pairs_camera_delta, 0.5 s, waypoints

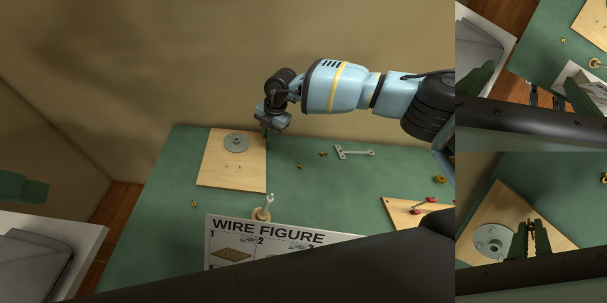R 145 -55 629, 0 62 79, 73 54 -42, 12. L -249 47 157, -5 40 91, 98 -13 11, 110. Base. Head -10 52. Camera 533, 0 -62 -79

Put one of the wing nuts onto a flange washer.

R: position x=-111 y=+4 z=+9 rotation rx=-0.3 ry=+12.0 rz=+16.0 grip=-11 | L: position x=+0 y=+0 z=+0 | base forward=+0 left=+0 turn_left=+0.0
